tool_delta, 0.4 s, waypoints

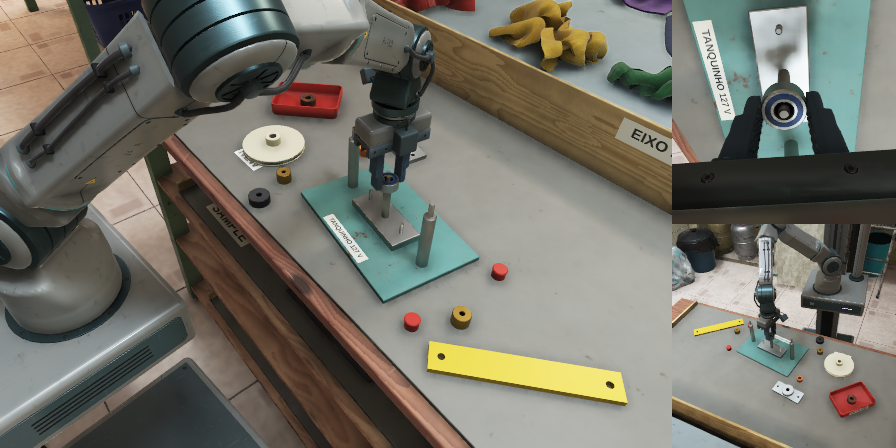R 88 539 656, 0 100 0, 88 0 48, 34. Base. Camera 661, 0 70 71, 100 0 0

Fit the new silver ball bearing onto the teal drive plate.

R501500534500500500466 B500500500
